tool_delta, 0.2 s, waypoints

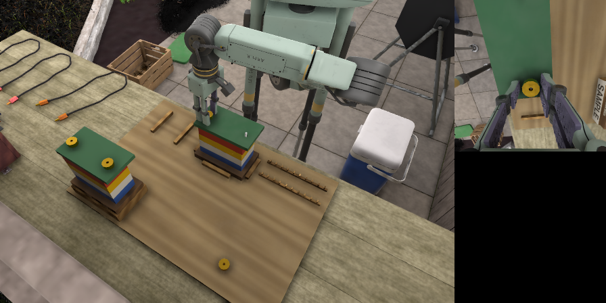R -53 648 633, 0 100 0, -63 0 -78, 34. Base. Camera 824, 0 80 61, 100 0 0

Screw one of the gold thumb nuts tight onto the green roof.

R500500500500500500466 B500500500
